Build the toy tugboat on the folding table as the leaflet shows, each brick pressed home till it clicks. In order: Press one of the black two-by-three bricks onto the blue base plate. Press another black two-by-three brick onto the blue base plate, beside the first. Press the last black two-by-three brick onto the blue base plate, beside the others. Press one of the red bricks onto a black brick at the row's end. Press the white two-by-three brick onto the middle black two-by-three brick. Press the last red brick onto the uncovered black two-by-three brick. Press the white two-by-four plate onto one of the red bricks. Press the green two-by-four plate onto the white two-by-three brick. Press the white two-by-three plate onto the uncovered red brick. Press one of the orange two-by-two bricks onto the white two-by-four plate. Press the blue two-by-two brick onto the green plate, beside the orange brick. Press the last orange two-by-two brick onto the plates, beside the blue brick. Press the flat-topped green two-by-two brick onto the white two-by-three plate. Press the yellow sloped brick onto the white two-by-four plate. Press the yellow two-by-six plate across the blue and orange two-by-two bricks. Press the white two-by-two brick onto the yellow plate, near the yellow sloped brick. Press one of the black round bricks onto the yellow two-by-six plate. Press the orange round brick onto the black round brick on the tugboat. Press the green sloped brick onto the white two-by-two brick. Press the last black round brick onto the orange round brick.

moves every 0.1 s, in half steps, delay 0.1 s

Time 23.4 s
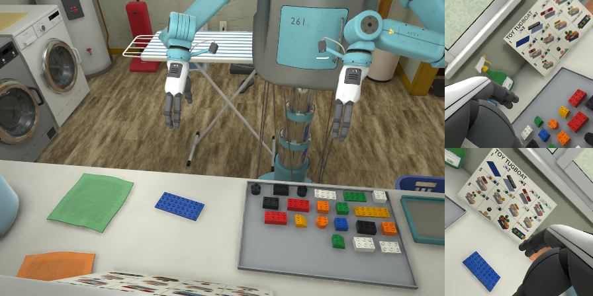C543 R470628427500600500472500404096t515488623i521606624m504606625e459611514 L571625406500600500528500596096t515512623i521394624m504394625e650592427

hold
Lm500502500
Li498500500m500519499
Li496500500m500544485
Li495500500m501556462
Lm502543456
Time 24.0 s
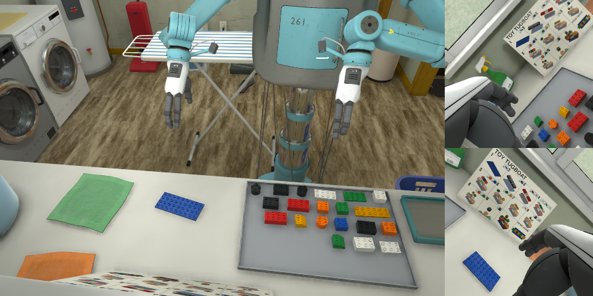C543 R470628427500600500472500404096t515488623i521606624m504606625e459611514 L571625406500600500528500596082t515512623i518394624m504437611e650592427

Li498500500m502520467
hold
Lm500502493
Lm500500495
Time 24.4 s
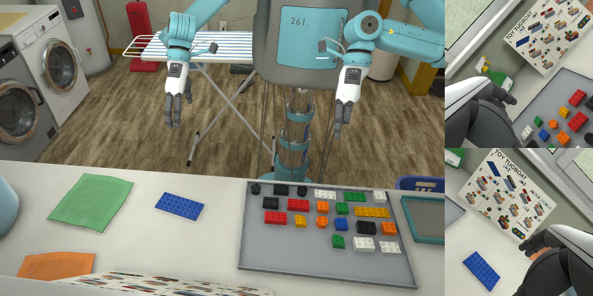C543 R470628427500600500472500404096t515488623i521606624m504606625e459611514 L571625406500600500528500596072t515512623i516395624m506457578e650592427

B501498496
B504492485
B508484471
B512475458
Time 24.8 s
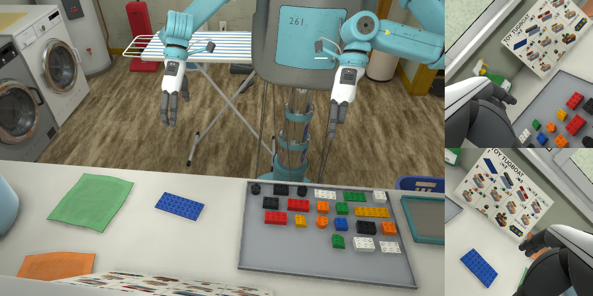C543 R463627431499600500468500405096t515488623i521606624m504606625e455611518 L564625406500600500532500595072t515512623i516395624m506456574e643592423

B514469447
B516464437
B517460431
B518458428
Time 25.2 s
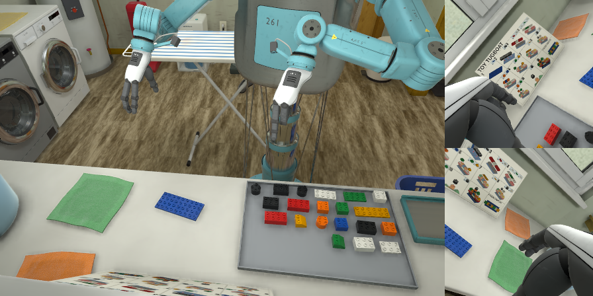C543 R432628452500600500451500413096t515488623i521606624m504606625e440611539 L525625409500600500549500587072t515512623i516395624m506456574e607592411

B518459428
B518461431
B516464438
B514469446
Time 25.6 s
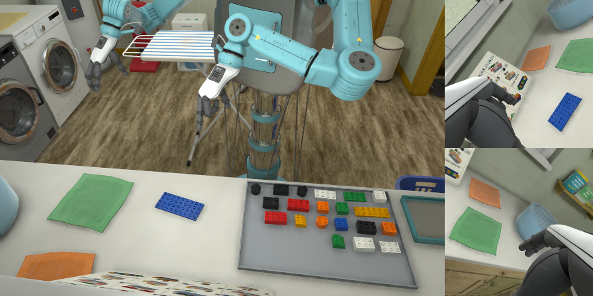C543 R401628483500600500434500425096t515488623i521606624m504606625e428611566 L484625420500600500566500575072t515512623i516395624m506456574e564592406

B511476457
B508483470
B504491484
hold
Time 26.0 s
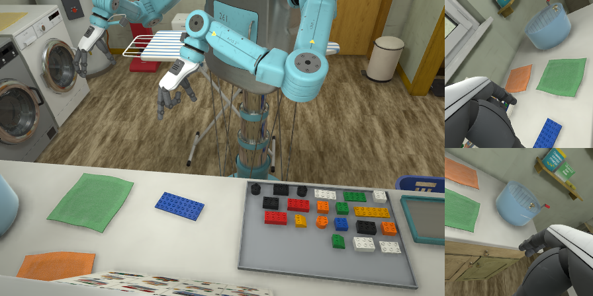C543 R389628500500600500427500432096t515488623i521606624m504606625e425611579 L465625429500600500573500568072t515512623i516395624m506456574e544592406

hold
hold
hold
hold
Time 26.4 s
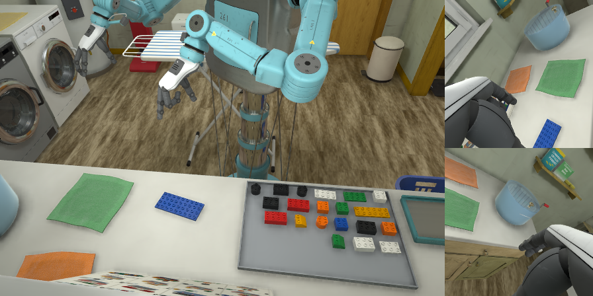C543 R390628499500600500427500432096t515488623i521606624m504606625e425611579 L466625429500600500573500568072t515512623i516395624m506456574e545592406

hold
hold
hold
Le499532514
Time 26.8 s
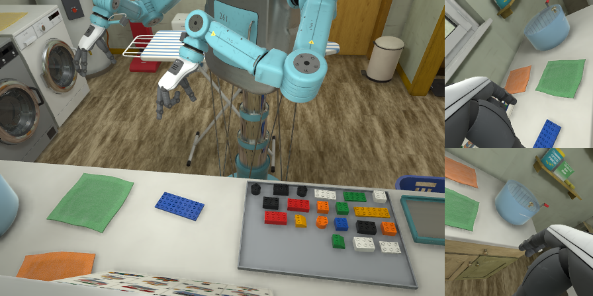C543 R390628499500600500427500432096t515488623i521606624m504606625e425611579 L466625429500600500573500568072t515512623i516395624m506456574e545592406

Le496566530
Le492580542
L500500500e490578548
Le486572556
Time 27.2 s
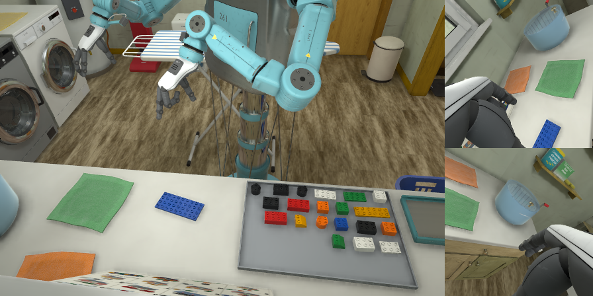C543 R390628499500600500427500432096t515488623i521606624m504606625e425611579 L466624429500600500573500568072t515512623i516395624m506456574e543606414

Le484568562
Le482564568
Le480560571
Le480550571
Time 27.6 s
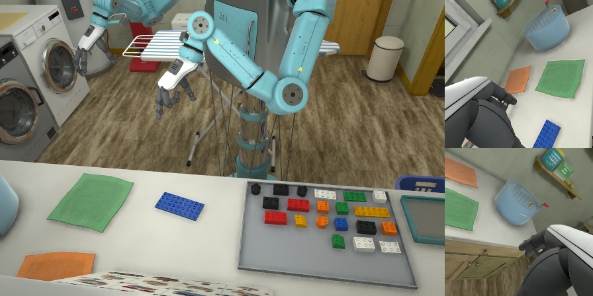C543 R390628499500600500427500432096t515488623i521606624m504606625e425611579 L466624429500600501573500568072t515512623i516395624m506456574e540620428

Le485530547
L500500500
hold
hold
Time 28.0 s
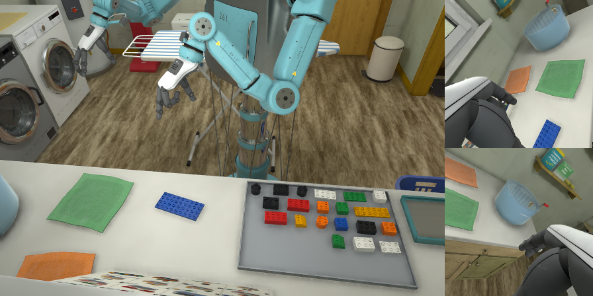C543 R390628499500600500427500432096t515488623i521606624m504606625e425611579 L466625429500600500573500568072t515512623i516395624m506456574e538624434

L500500500
Lt500498500i500501500
L507506498t500493501i499507501
L517516491500498500500t500488501i499511501
L535532482t500486500i500514499
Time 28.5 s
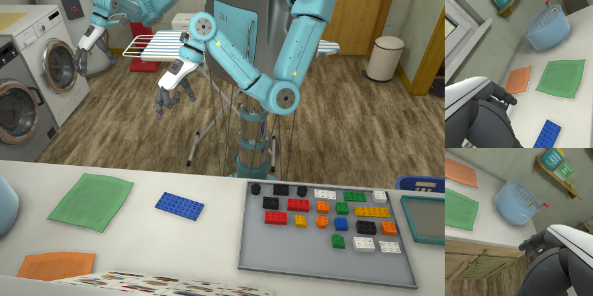C543 R390628499500600500427500432096t515488623i521606624m504606625e425611579 L467625429500600500573500568065t515508624i515399625m506456574e540625434

L552548473500496500500t500487494i500514492
L567560467500496500500t499487487i500514485
L573566463500496500500t500488484i500512485
L574568462500496500500t500490487i501510490
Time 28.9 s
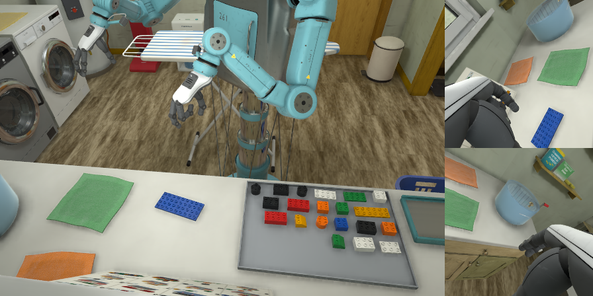C543 R390628499500600500427500432096t515488623i521606624m504606625e425611579 L479636423500600500571500570037t515490616i515419614m506456574e559630434

L575568460500496500500t502489493i502509496
L577568461500496500500t500497499i500501500
L575568463500496500500t500499499i500501499
L575568463500496500500t500497500i500502500
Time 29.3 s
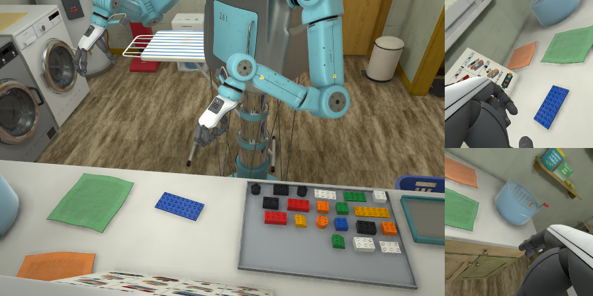C543 R390628499500600500427500432096t515488623i521606624m504606625e425611579 L495650415500600500570500572024t516480607i516427608m506456574e582630437

L574568462500496500500
L575568460498496499500
L575570460498496499500t500499499i500502499
L575570463500496500500t500494498i501508497m500500498
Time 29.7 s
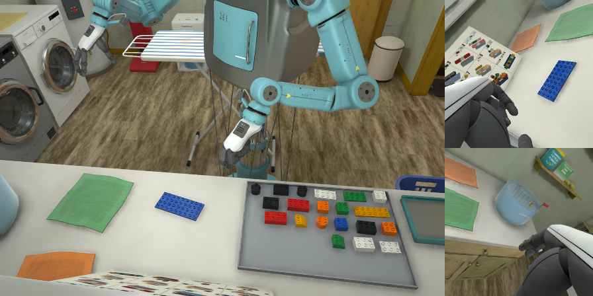C543 R390628499500600500427500432096t515488623i521606624m504606625e425611579 L510665406500600500568500574020t516477607i517429608m506456574e600625441

L575568463500494500500t500500499i500501500m500500501
L570564464t501500500i500499501m500500501
L565560467500496500500m500500501
L550546476
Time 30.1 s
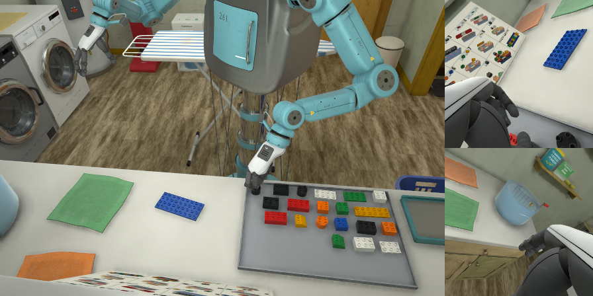C543 R390628499500600500427500432096t515488623i521606624m504606625e425611579 L526679398500600500565500576017t517476606i517431608m506457575e610620444

L534528483499496502500
L516514492
hold
hold
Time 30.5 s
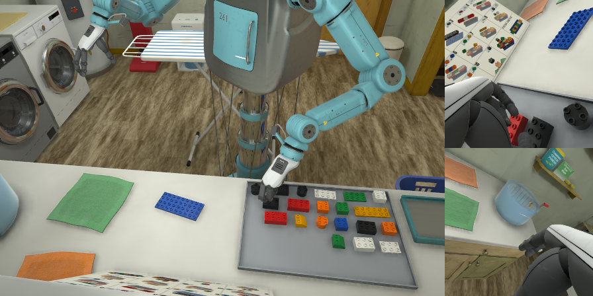C543 R390628499500600500427500432096t515488623i521606624m504606625e425611579 L532684395499600500564501577018t517476606i517431608m506456574e612619445

hold
hold
L499510502
L500520503
L502526504500500497500
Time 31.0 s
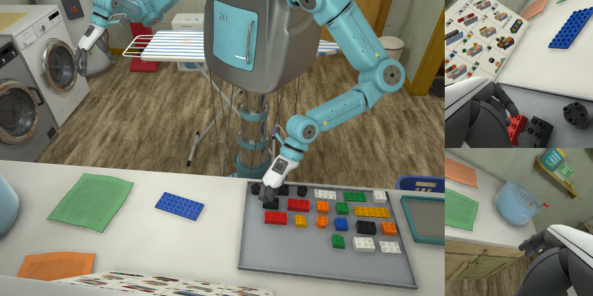C543 R390628499500600500427500432096t515488623i521606624m504606625e425611579 L532686396499600500564500577018t517476606i517430608m506456574e611620446

L501526506
L499522504
L500516500t500498500i500503500
L501510498t500495500i500505500
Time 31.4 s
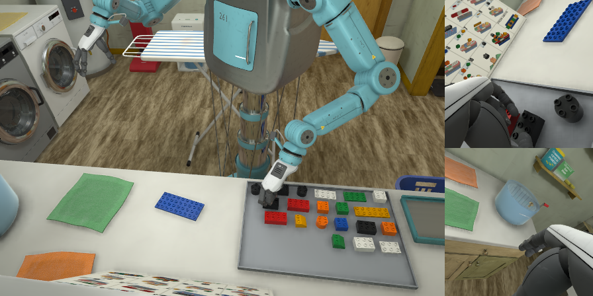C543 R390628499500600500427500432096t515488623i521606624m504606625e425611579 L532691397501600500564500577018t517476606i517431608m506456574e609622447

L500506500
Li501505500
Lt500498500i500505500
Lt500498500i500505500
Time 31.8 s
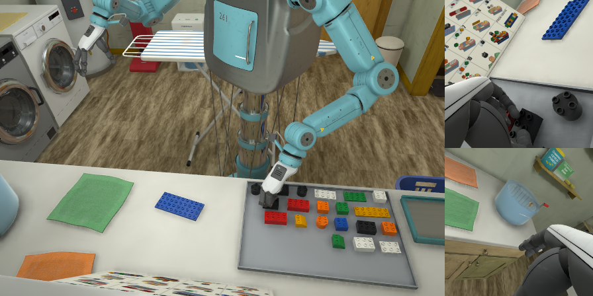C543 R390628499500600500427500432096t515488623i521606624m504606625e425611579 L532692396500600500564500577010t517472606i518436608m506457574e609622448

Lt500498500i500505500
Lt501497500i501505500
Lt501497500i501505500
Lt500496500i501505500
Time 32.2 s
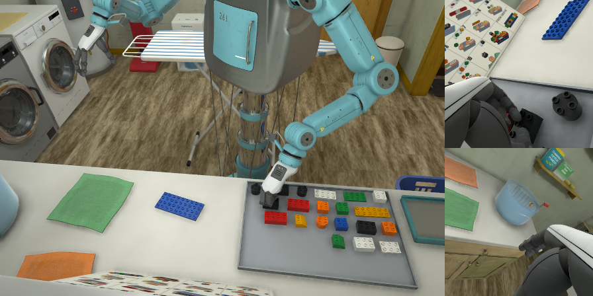C543 R390628499500600500427500432096t515488623i521606624m504606625e425611579 L532692396500600500564500577005t518469606i518442608m506457574e609622448

Lt500503500i499492499
Lt499509501i498486499
hold
L500498500i499493500
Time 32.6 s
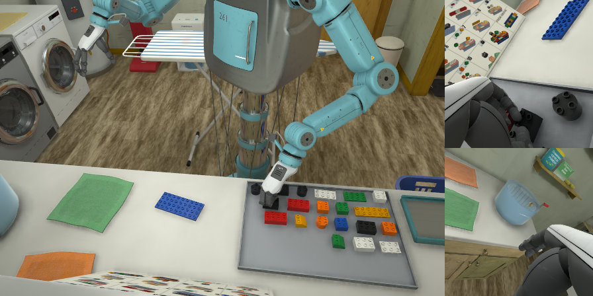C543 R390628499500600500427500432096t515488623i521606624m504606625e425611579 L532692396500600500564500577012t517472607i518434607m506457574e609622448

L500494500t500502499
L500488500t500501499e505492491
L498480499
L500468500
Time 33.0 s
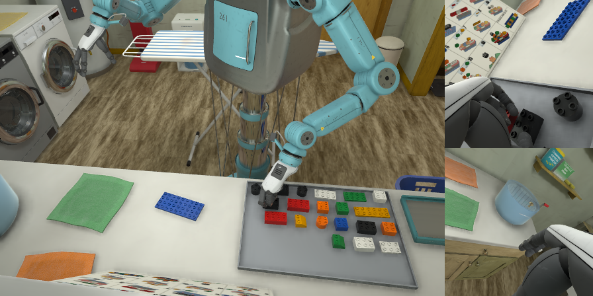C543 R390628499500600500427500432096t515488623i521606624m504606625e425611579 L532690396501600500564500577018t517476606i517430607m506457574e610620446

L501462498
L501470498
L501482498
L500492500
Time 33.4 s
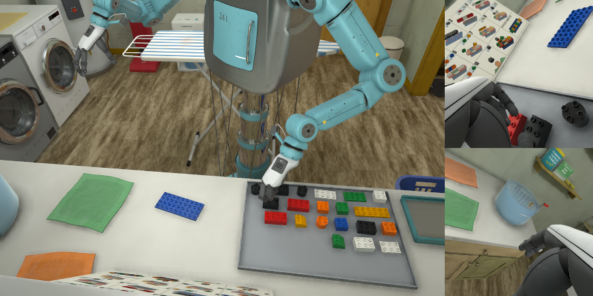C543 R390628499500600500427500432096t515488623i521606624m504606625e425611579 L532684396500600500564500577018t517476606i517430607m506457574e612618445

hold
hold
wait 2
L500512500i500499500
L500524500
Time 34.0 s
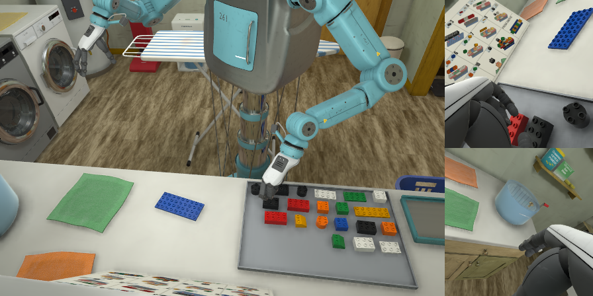C543 R390628499500600500427500432096t515488623i521606624m504606625e425611579 L532683396500600500564500577018t517476606i517430607m506457574e612618445

L499534502
L499536502502502501500
L500528500
L500516500t500497500i500503500
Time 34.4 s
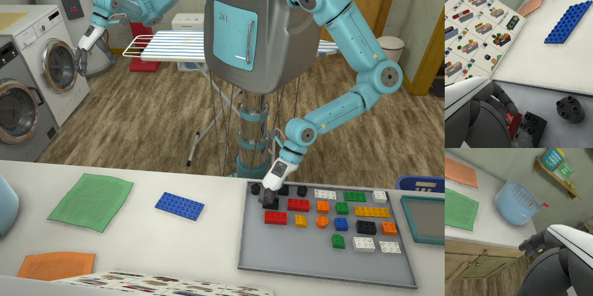C543 R390628499500600500427500432096t515488623i521606624m504606625e425611579 L532690396500600500564500577018t517476606i517429607m506457574e610620446

L500510500t500495500i500505500
L500506500
Li500505500
Li500505500
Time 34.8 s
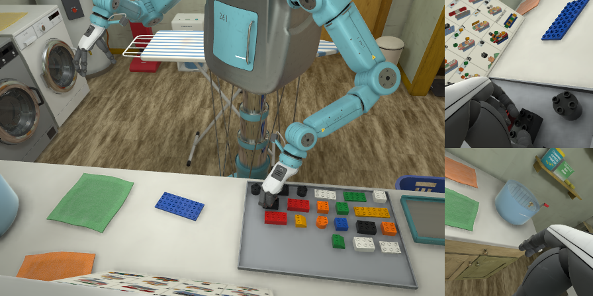C543 R390628499500600500427500432096t515488623i521606624m504606625e425611579 L532692396500600501564500577012t517472606i517434608m506457574e609621446

Lt500499500
Lt500498500i500505500
Lt500497500i500505500
Lt500496500i500505500
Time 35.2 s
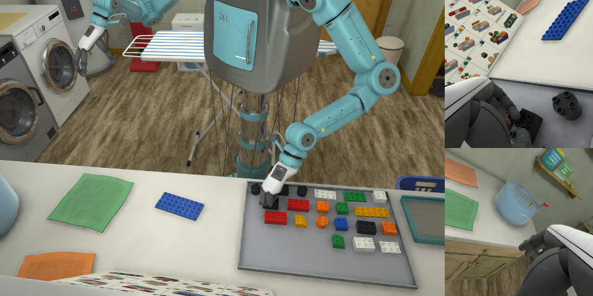C543 R390628499500600500427500432096t515488623i521606624m504606625e425611579 L532692396500600500564500577007t517470606i518439608m506457574e609621446

Li501505500
Lt501497500i501505500
Lt501497500i501505500
Lt500497500i500505500
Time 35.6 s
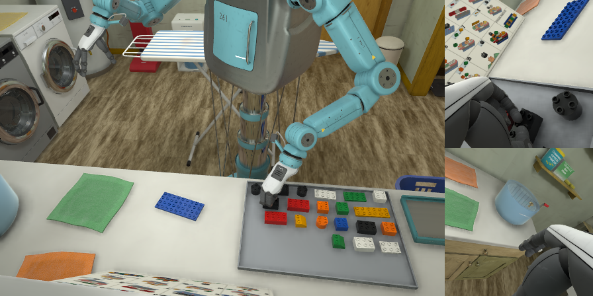C543 R390628499500600500427500432096t515488623i521606624m504606625e425611579 L532692396500600501564500577000t518466606i519445608m506457574e609621446

Lt500497500
Lt500497500
Lt500496500
Lt500496500
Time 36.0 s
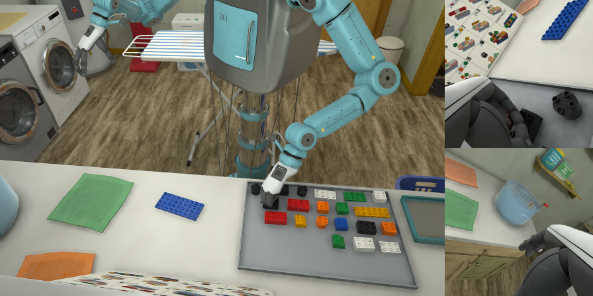C543 R390628499500600500427500432096t515488623i521606624m504606625e425611579 L532692396500600500564500577000t518463607i519448608m506457574e609621446

Lt500501500i500495500
Lt500508501i499489499
Lt499513499i498485499
Lt499512500i498487500
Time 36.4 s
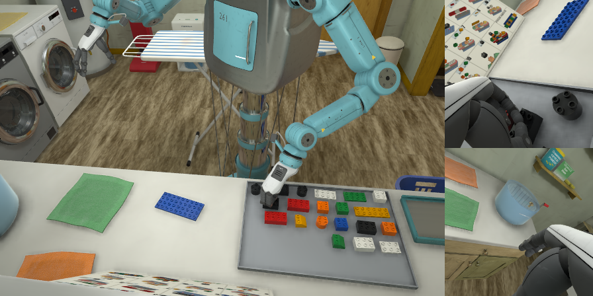C543 R390628499500600500427500432096t515488623i521606624m504606625e425611579 L532692396500600500564500577001t518465607i519441608m506457574e609621446

L500496500t500509501
L500490500t500504500
L500484500i500499500
L500478500500494500500
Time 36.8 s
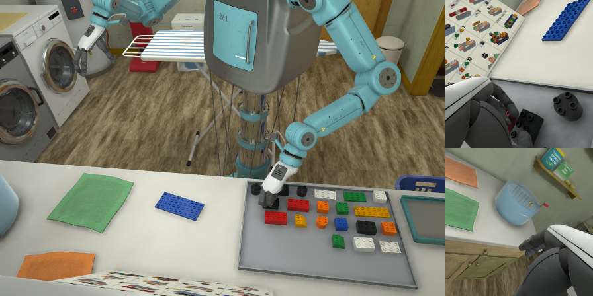C543 R390628499500600500427500432096t515488623i521606624m504606625e425611579 L532691396500600500564500577017t517475607i517431608m506457574e610620446

L500474500500486500500
L500476500500478500500
L502478501500472500500
L502482501500468500500
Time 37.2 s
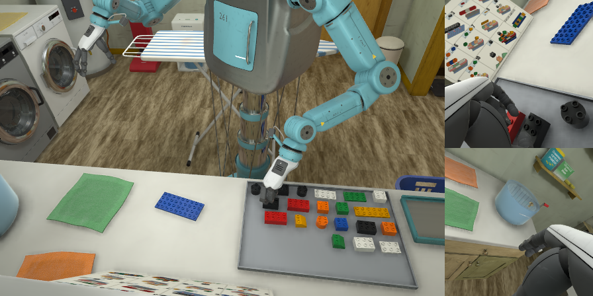C543 R390628499500600500427500432096t515488623i521606624m504606625e425611579 L532686396500600500555500584017t517475606i517431608m506457574e609623450

L502488501500466500500
L500492500498466499500
L500496500498470499500
L500498500500476500500
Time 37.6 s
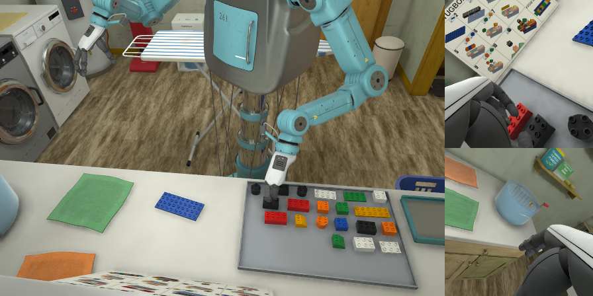C543 R390628499500600500427500432096t515488623i521606624m504606625e425611579 L532683396500600500533500594017t517475606i517431608m506457574e604629457

L500500500500482500500
L500500500500490500500
hold
hold
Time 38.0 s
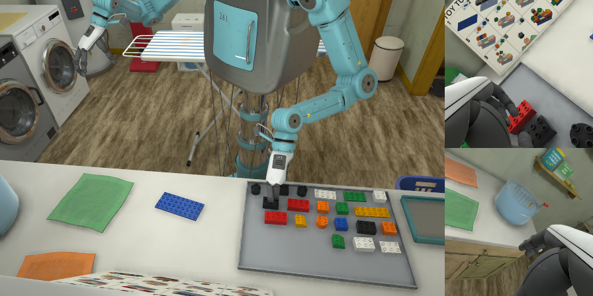C543 R390628499500600500427500432096t515488623i521606624m504606625e425611579 L533683396500600500522500597017t517475606i517431608m506457574e601631459

hold
hold
L498512499t500501500i500498500
L497526500498498499500
L497534500i500499500e490506503
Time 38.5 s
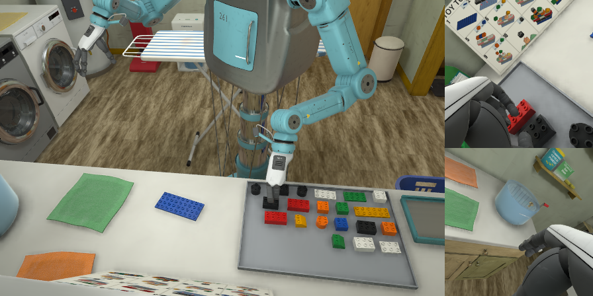C543 R390628499500600500427500432096t515488623i521606624m504606625e425611579 L532686396500600500522500598018t517476606i517430608m506457574e600632459

L497536500
L500528500
L500518500t500497500i500503500
L500510500t500495500i500505500
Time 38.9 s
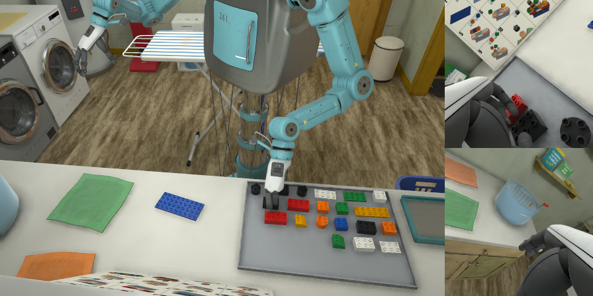C543 R390628499500600500427500432096t515488623i521606624m504606625e425611579 L532691396500600500522500598018t517476606i517430608m506457574e599632460

L499506502i500505500
Li501505500
L500500500i501505500
Lt500499500i501505500
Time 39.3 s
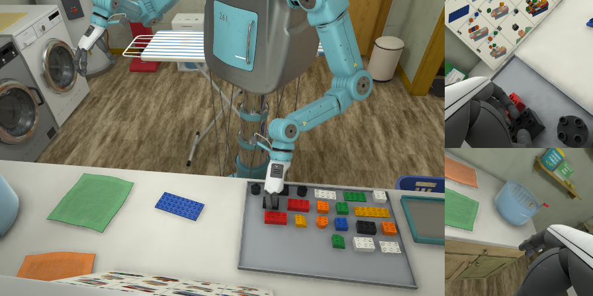C543 R390628499500600500427500432096t515488623i521606624m504606625e425611579 L532692396500600500522500598010t517471606i518436608m506457574e598633460

Lt500498500i500505500
Lt500497500i500505500
Lt500496500i500505500
Lt500496500i500505500
